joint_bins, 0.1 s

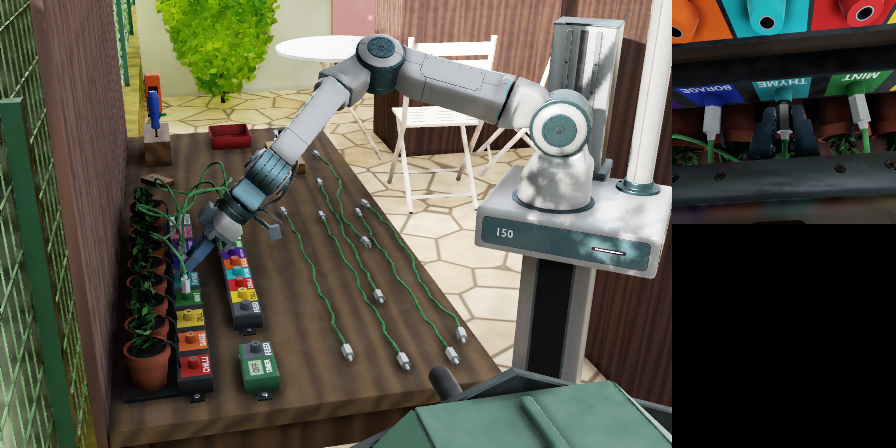R joints 83 72 59 85 65 -39 -106, 540 -563 64, 43 -54 -73, 78 63 0, 15. Torso joints 563. Base. Camera 1598 255 699, -83 -40 -39, -44 90 0

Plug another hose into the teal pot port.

128 129 127 128 127 128 129 0 128 128 128 128
